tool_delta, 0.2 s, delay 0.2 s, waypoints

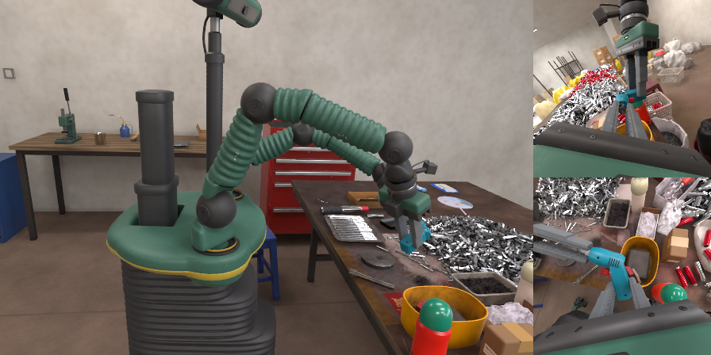R 376 376 786, 36 91 21, 50 0 -86, 30. L 416 358 874, 3 21 -98, -79 61 10, 15. Base. Camera 636, 1 28 96, 100 -5 0

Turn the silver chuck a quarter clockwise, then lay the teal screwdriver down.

R500498500501499499470 L500500500500500449485 B500500500
